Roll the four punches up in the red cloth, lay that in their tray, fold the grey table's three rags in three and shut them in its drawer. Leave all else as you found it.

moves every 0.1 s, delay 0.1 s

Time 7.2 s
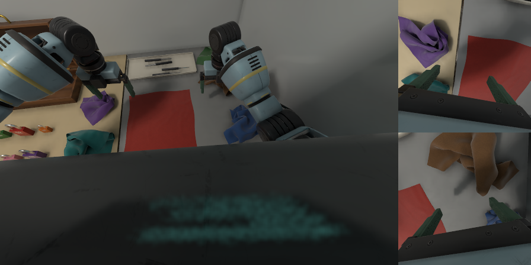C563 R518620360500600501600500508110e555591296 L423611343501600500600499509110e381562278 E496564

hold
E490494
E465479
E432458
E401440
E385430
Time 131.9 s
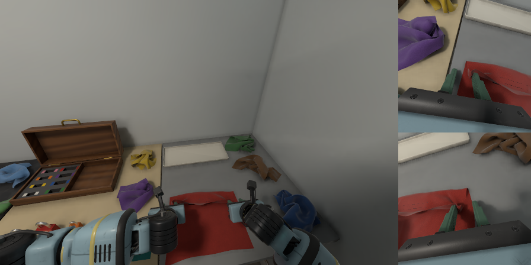C534 R536641334489571570599500516036e597624246 L472642330488570570599500516036e403595272 E493534

hold
hold
hold
R500499499 L500499499
R500498497 L500498497
R501495493 L501494493
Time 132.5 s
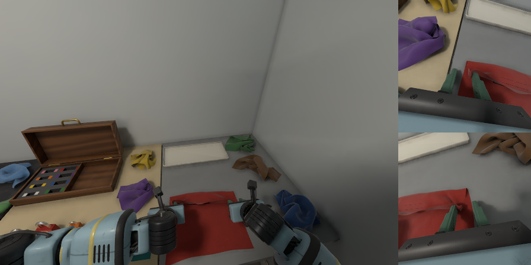C534 R536641334489571570599500516036e597624246 L472642329488570570599500516036e403595272 E493534

R501491490e506498498 L501492490
R501489488 L502490488498499500500
R501490487498500500500 L502490487497499500500e500496503
R502492486493500499500 L503491485494500499500e499495503
R502494485489500498500 L502495483489500498500e498496502
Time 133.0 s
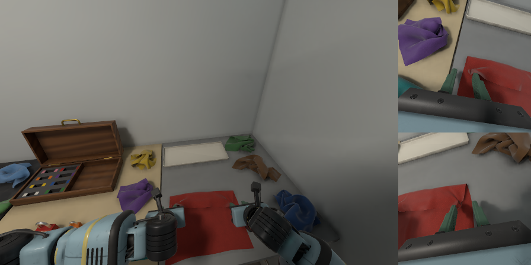C534 R536636328489573568599500516036e599623245 L472637323488573568599500517036e402594272 E493534

R502495485487500498500 L502496483486500498500
R502497485485500498500 L503496483485500498500
R502497485484500497500 L504497483484500497500
R503497484483500497500 L503497482483500497500
R503496483483500497500 L502497482483500497500
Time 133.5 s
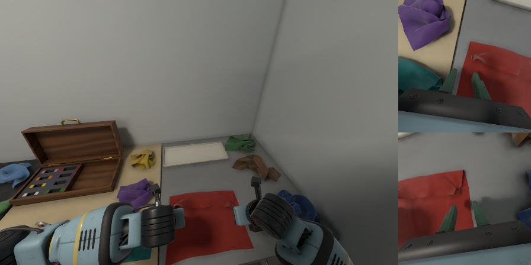C534 R538634319492588547599500516036e596623251 L474635314492588546599500517036e402593273 E493534

R502496483483500497500e492497518 L503496482484500497500
R502496485485500497500e508486525 L503497483485500498500
R503496487486500498500e523475531 L503497485486500498500
R504498491490500498500e521478524 L502498490490500499500
R503499494494500499500e511487513 L501499494495500499500
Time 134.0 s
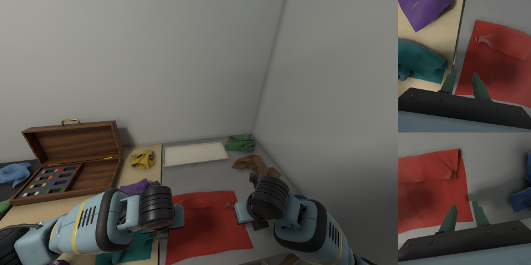C534 R539632311497598521599500516036e597617263 L475633305496598520599500517036e403593274 E493534

Re504495505 L500499497498500500500
R500500499499500500500
hold
hold
hold
R501500501 L502500501 B500501500
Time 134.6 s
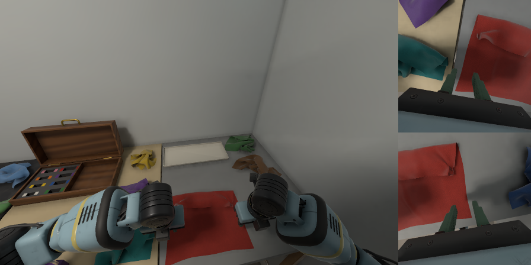C534 R540632310497598517599500517036e600613266 L476633304497598517599501517036e404593274 E493534

R504500501 L504500501 B499504500
R507500502 L507500502 B498507500
R508500503 L508500503 B498510500
R510500503 L510500504 B498512500
R512500504 L512500505 B498513500
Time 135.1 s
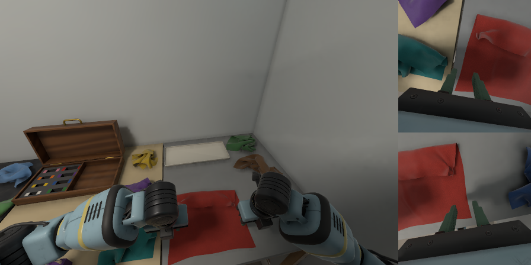C534 R542632311497598517599500517036e602613265 L478633305496598517599501517036e406593275 E493534

R514500505 L513500505 B497514500
R514500505 L514500504e512497506 B497514500
R514500504 L514500504 B497514499
R513500504 L513500504 B497513499
R511501504 L511501504 B498512500
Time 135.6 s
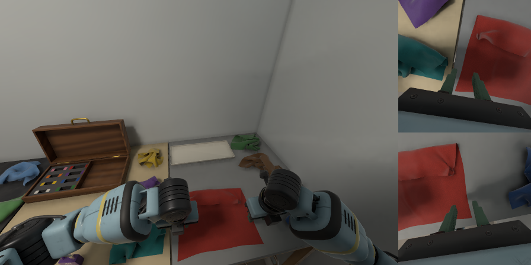C534 R549632314497598517599500517036e608610263 L485633308496598517599501517036e413592279 E493534

R510500503 L510500503 B498510500
R507500502 L507500503 B498508500
R505500502 L505500502 B499505500
hold
hold
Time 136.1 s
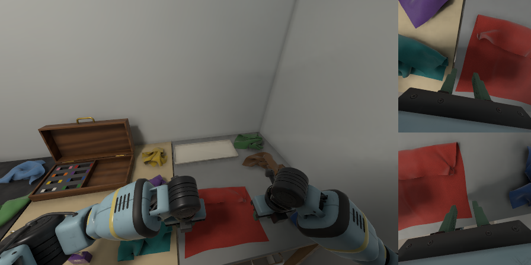C534 R554632315497598517599500517036e611609262 L490633309497598517599501517036e418593280 E493534

hold
hold
hold
hold
hold
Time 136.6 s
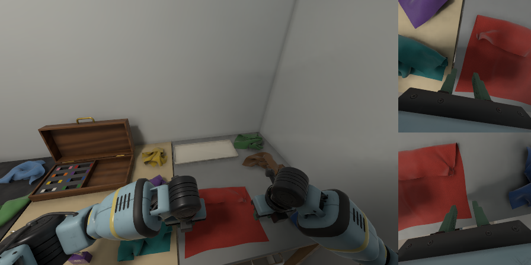C534 R554632315497598517599500517036e611608262 L490633309497598517599501517036e418593280 E493534

R500501498499500500500 L501501497499500500500
R501503495498500500500e505495501 L501503493498500500500e498496502
R502506489495501499500e510491501 L503506485495501499500e497494503
R503509484493502499500e512489501 L505509478493502499500e498500499
R503512480492502499500e512490499 L506512473492502498500e501508495
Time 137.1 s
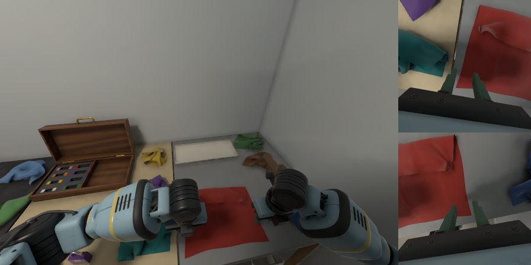C534 R554634312498599512599500516036e613607262 L491635305498599512599501516036e417591280 E493534

R503513479491501499500e511490499 L506514472491502498500
R502513483493501499500e509490501 L504514478493501499500
R501513489495501499500e508491501 L503514486495500499500
R501513495e506493501 L502513493
R501511498e505495500 L500510498
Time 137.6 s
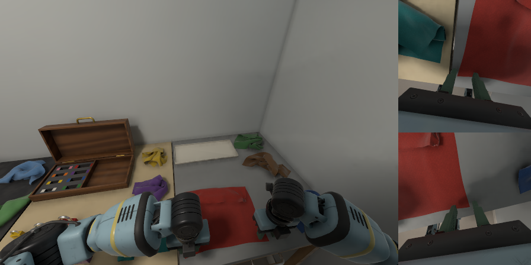C534 R555641304500600501599500513036e618601262 L493642293500600500599500514036e418596277 E493534

R500508499e502498500 L500507499
L500504500
R500501501 L500502500500501500500
hold
hold
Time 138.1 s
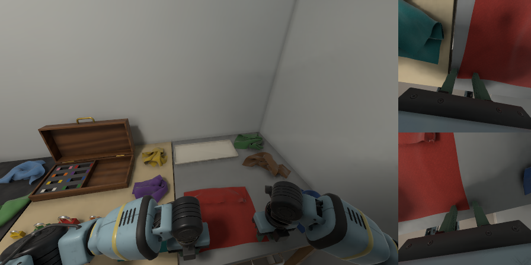C534 R556644304500600500599500514036e620600262 L493645293500600500599500513036e418598276 E493534

hold
L500500500
R500502500 L500502500
R500503500 L500503500
R500503500 L500504500
R500503500
R500504500
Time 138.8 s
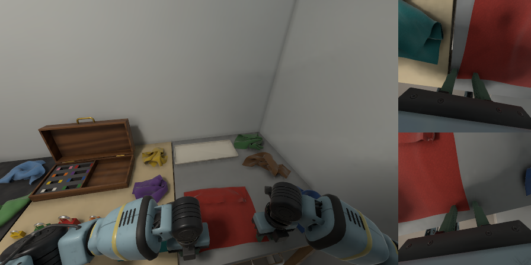C534 R555645304500600500599500514036e620600262 L494645293501600500599499513036e418598276 E493534

L500503500
hold
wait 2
R500503500499501500497 L500503500500500501497
R499503500 L501503500
R499503500500500499497 L501503500499500501497
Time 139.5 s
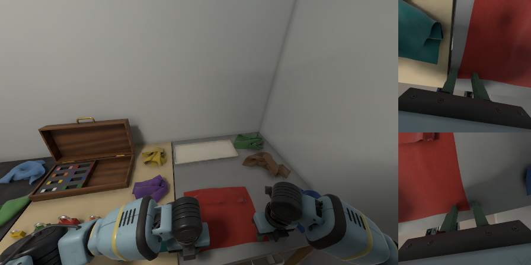C534 R555645304499600500599501513033e620600262 L494645293501600500599499513033e418598276 E493534

R499503500 L501503500
R499502500500500499497 L501503500500500501497
hold
R499503500500500500497 L501503500500500501497
hold
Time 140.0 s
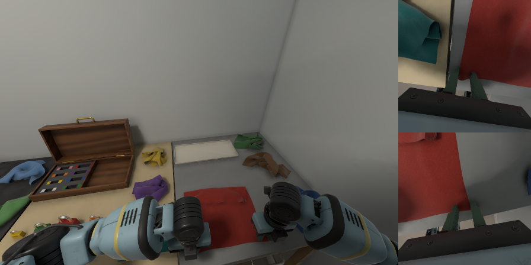C534 R554645304499600500599501513025e619601262 L495645293500600500599500513024e418598277 E493534

R499503500500500499497 L501503501500500500497
hold
R499503500500500499497 L501503500499500501497
R499503499
R499503499499500500497 L501504500500500501497
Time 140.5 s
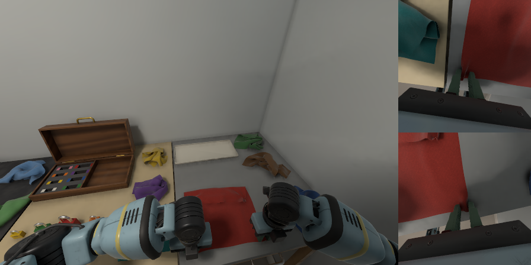C534 R554645304500600501599500513019e618601263 L495645293500600500599500513018e419598277 E493534

L501503500
R499503500500500499497 L501503500500500501497
R499503500 L502503501
R499503500500500499497 L501503501500500500497
L501504500
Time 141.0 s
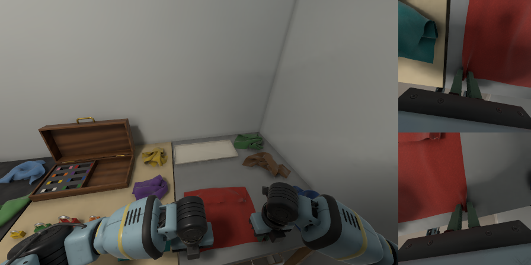C534 R553645303500600501599500514011e618602263 L496645294500600500599500513008e420598277 E493534

R499503499499500500497 L501503500500499501497
R498503499
L501504500
R499503500 L501503500
hold
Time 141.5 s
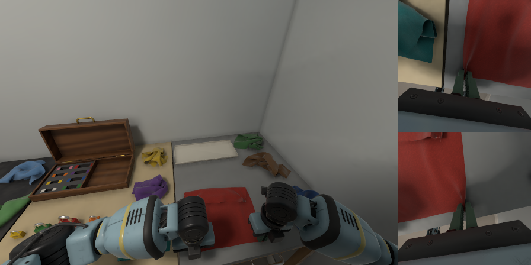C534 R552645303500600500599500514007e617602263 L497645294500600500599500513006e421598277 E493534

R499503500 L501503501
hold
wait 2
R499501500500501500497 L500501501
R499497501 L500497502
R500489504e502492508 L500489504
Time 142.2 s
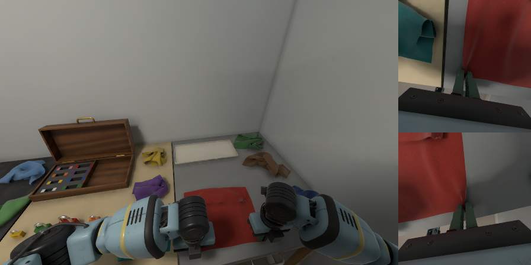C534 R552645303500600500599500513006e617602263 L497645294500600500599500513006e421598277 E493534

R500481506e504484515 L500480506
R499475508e505478520 L499474508499501499500e498478513
R499474509500500500504e504476521 L499472510e497472516
R499473512e503476520 L498472514500500500497e497467517
R499476514e500479519 L499474515e499471514
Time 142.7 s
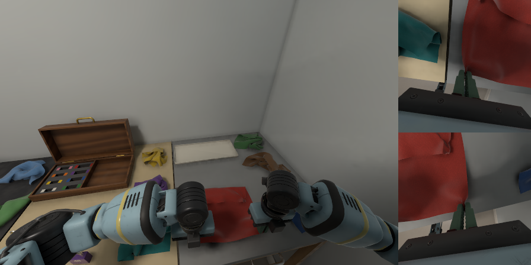C534 R551634307500600500599500513006e619594271 L496634297500600500599500513005e420590282 E493534

R498476515e499479519 L498473517e500477511
R498478516e498480517 L498475517e500477510
R498479518e497480517 L497477519e499472510
R498480520e496480516 L498478522e501475508
R498483521e494482515 L497482524500500500504
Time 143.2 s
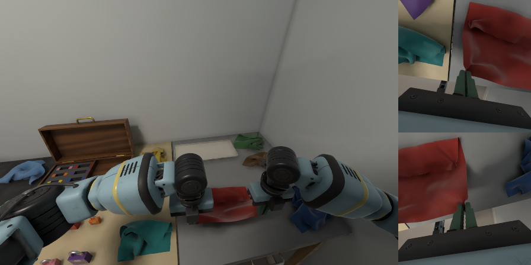C534 R551622315500600500599500513006e618583281 L496620307500600500599500513002e420575289 E493534

R497485523e492486514 L497483526
R497488524e491487514 L497485527
R497489525e491486514 L497487528
R497491526501500500500e491489512 L497490529501500500500
R497494527502500500500 L497493530502500500500
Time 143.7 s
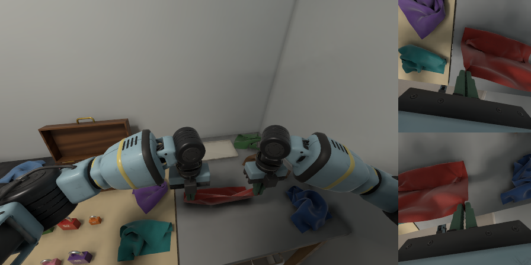C534 R549614327500600500599500513006e614574288 L494612320500600500599500513002e422568291 E493534

R497496529503500500500 L496496531502500500500
R497499529 L496498532502500500500
R497501528503500500500 L497501532503500501500
R497504528504500501500 L497505531504500501500
R497507527504500501500 L496508531504500500500
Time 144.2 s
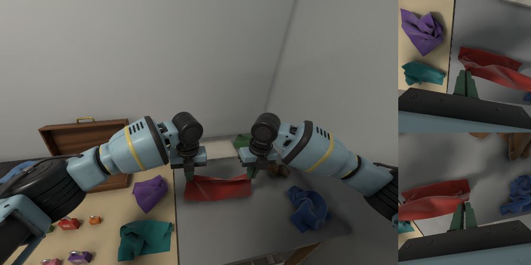C534 R548612342500600503599500513006e607573294 L492610337500600503599500513002e428564293 E493534

R497510526504500501500 L496510530504500500500
R497512526505500500500 L497512529505500501500
R498514525505501500500 L497515527506500501500
R497517523506500501500 L498518526506500500500
R497519520506500501500 L497521524506500500500
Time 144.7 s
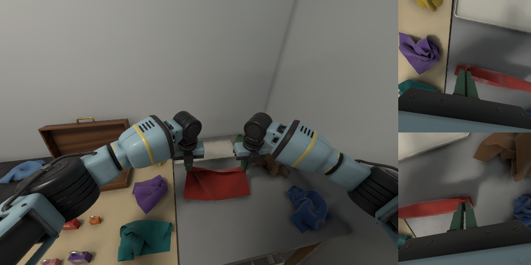C534 R546617357499599511599500513006e601574297 L490616353499599511599500513002e435564294 E493534

R498518518506500501500 L498521521506500501500
R499516516505500501500 L498518518505500501500
R499511511504500501500 L499512512504500501500
R499506506 L499507506
hold
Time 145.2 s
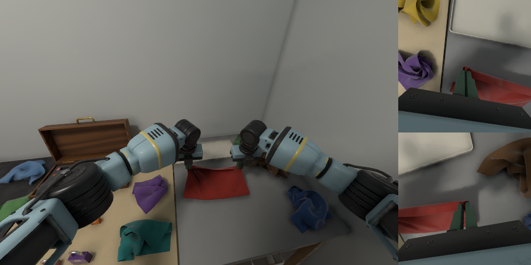C534 R545626366497598520599500513006e598578297 L489626363497598520599500513002e440567293 E493534

R499501500
L500500500
hold
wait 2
R500501500 L500501501
R500504501 L500504502
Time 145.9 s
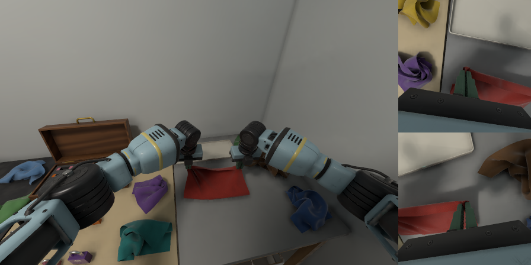C534 R545627366497598521599500513006e598578298 L489626364497598520599500513002e441568293 E493534

R500508503 L500509503
R500512504 L499513504
R500515504500500499500 L499516504
R500516504 L500518504501499499500
R499516504 L500519504
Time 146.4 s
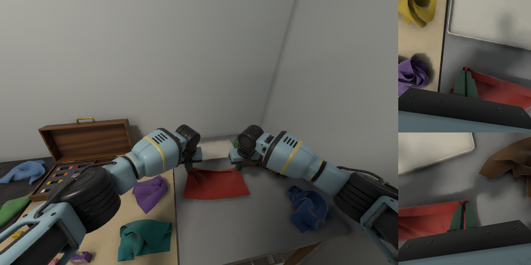C534 R545632368498598520599499513006e596580298 L489632365497598520599500513002e444569292 E493534

R499516503 L499518504
R500516502 L500517503
R500514502 L500516502
R500509501 L500510501
R500505500 L500505500
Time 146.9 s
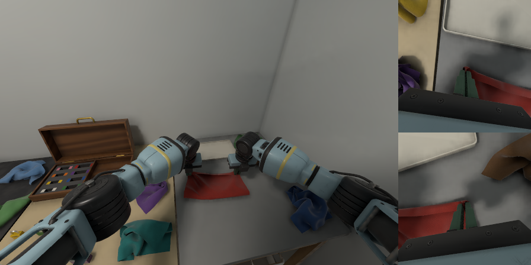C534 R544640369498598520599500513006e593583297 L489642367498598521599499514002e449573291 E493534

hold
R500501500
hold
hold
R500500500500500500530 L499501500500500500534
R501500500 L498501500
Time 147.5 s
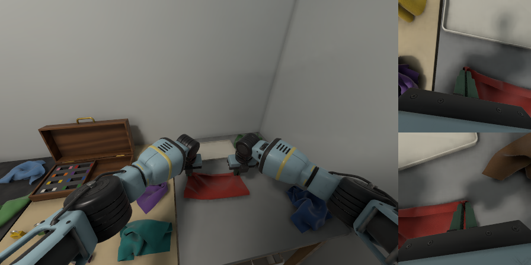C534 R544641369498598520599499513006e593584297 L489642367498598521599499514004e450574290 E493534

R503500501 L497500500
R505500501 L495500500499500501500
R505500501 L494500500
R504500500500499501500 L495500499
R503500500 L496500500
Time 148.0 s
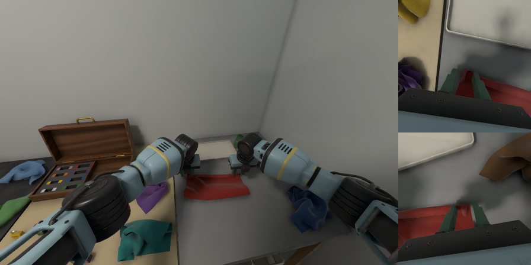C534 R546641370498598520599500513036e594583297 L486642367497598520599500514036e449574290 E493534

R502500500 L498500500500501500500
hold
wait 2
R500498500 L499499500
R500496501 L499497500
R501492501 L499492501
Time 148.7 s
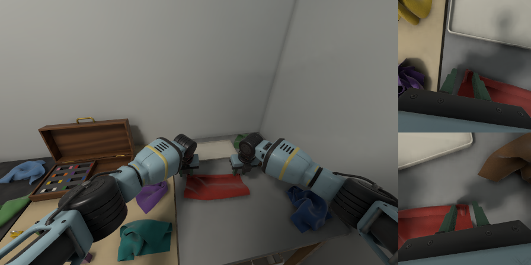C534 R547641370497598520599500514036e595583296 L485642367497598520599500513036e447574291 E493534

R501489501 L499488501
R501485501 L499485500501499500500
R501484501 L498485499
R501485500500497499500 L494485494499500500500
R501488498499493498500 L489486487498500500500e471495502
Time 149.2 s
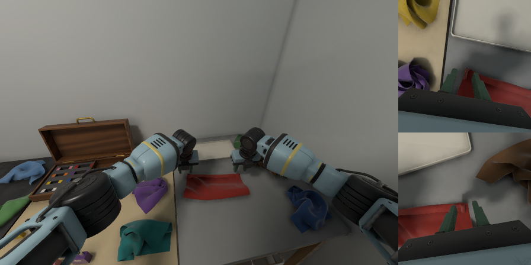C534 R548635370497598521599500514036e596581297 L485636367497598521599500514036e443572292 E493534

R502491495498489498500 L484487481497500499500
R502492493497486498500 L481488477497500499500
R503492493496485497500 L480488474496500500500
R503493493496485497500 L480488474496500500500
R503494492497485497500 L479488474496500499500
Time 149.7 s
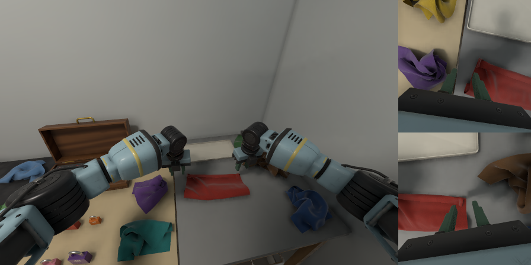C534 R549629368497599516594497534036e597578298 L477629357498599517599500513036e425571291 E493534

R503493492497485498500 L479489474496500499500
R503493493497486498500 L481490476496500500500
R502494494497488498500 L484491479496500500500
R502497496498492498500e502494501 L490493485e485495495
R501498498499496499500 L494496492
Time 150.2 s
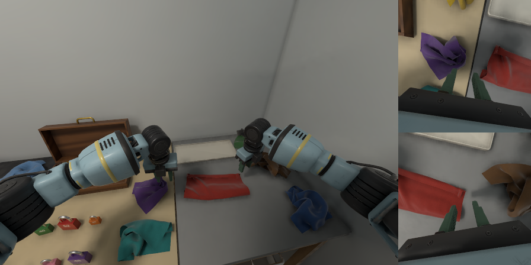C534 R550626364499599510582495557036e599575298 L466623344499599510599500513036e409571287 E493534

L498499497499500500500
hold
R500500500500500500500 L500500501
R500500500
hold
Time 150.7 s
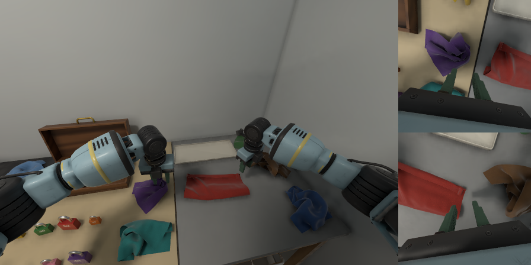C534 R550625363499600509580495560036e599574298 L465622342499600509599500513036e407570286 E493534

hold
R499500500500499500540
R497501499500497500540
R492502496499493500540
R488502493499489499527
R485502492499487499500
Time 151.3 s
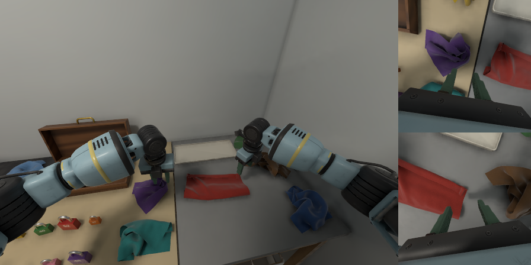C534 R549626362499600509576495564067e599575298 L465622342499600509599500513036e407570286 E493534

R483503492499486500500
R483504491499485500500
R483504491499485499500
R483503491498485499500
R482503491498485499500
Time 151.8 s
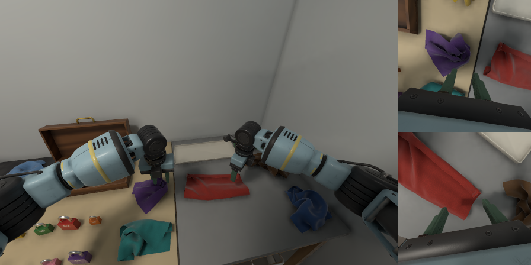C534 R540628358498600507557496582080e595576299 L465622342499600509599500513036e407570286 E493534

R483503491499485499500
R483503491499484500500
R483503491499485500500
R483504491499485499500
R483504491499485499500
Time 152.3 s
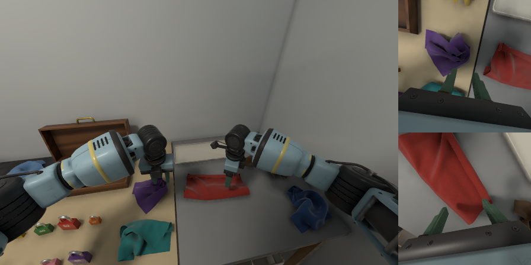C534 R531629353498600504531497595080e591577301 L465622342499600509599500513036e407570286 E493534

R483503491498485499500
R484503491498485499500e490497504
R484503492499485500500
R485503492499486500500
R486503493499488500500
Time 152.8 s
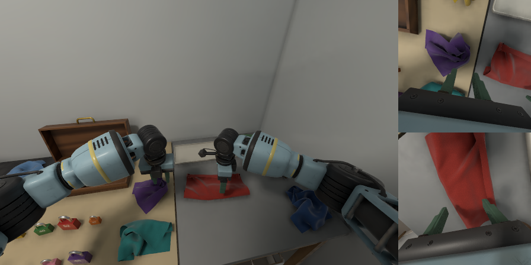C534 R522631348500600501503499600080e585576303 L465622342499600509599500513036e407570286 E493534

R491502495499492499500
R495501497500496500500
R498500499500499500500
hold
hold
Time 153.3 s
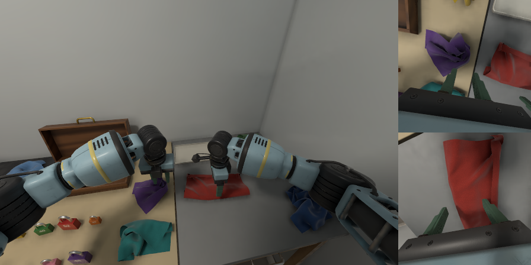C534 R518632346500600500490500600080e582577304 L465622342499600509599500513036e407570286 E493534

hold
R501500500
R502500500 B500500502
R504500500 B500500504
R506500499500501500500 B500500506
R508500499500502500500 B500500508
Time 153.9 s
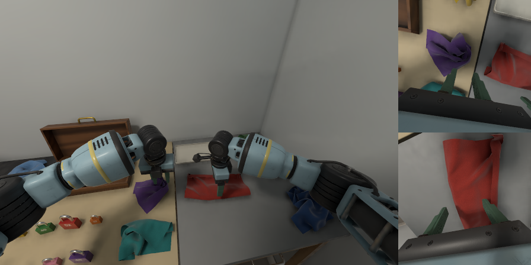C534 R519632346500600500491500600080e583577303 L465622342499600509599500513036e407570286 E493534

R509500498500502500500 B500500510
R511500498500502500500 B500500511
R513500498500503500500 B500500513
R515500498500503500500 B500500515
R516500497500503500500 B500500516
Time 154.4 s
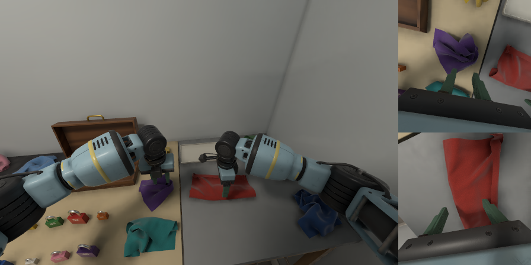C534 R525632345500600500495500600080e588577301 L465622342499600509599500513036e407570287 E493534

R517500497500504500500 B500500518
R518500497500504500500 B500500519
R519500496500504500500 B500500520
R520500495500505500500 B500500521
R521500494499505500500 B500500523
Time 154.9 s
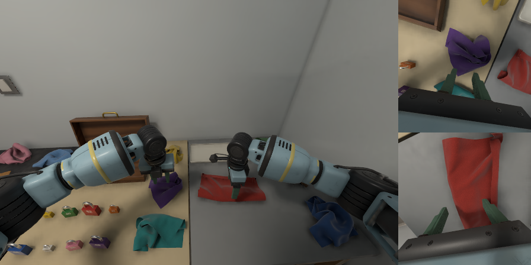C534 R534632343500600500502500600080e597577298 L465622342499600509599500513036e407570287 E493534

R522500494499505500500 B500500524
R522500494500504500500 B500500523
R523500493500504500500 B500500524
R523500492500505500500 B500500524
R522500492500505500500e520494489 B500500525
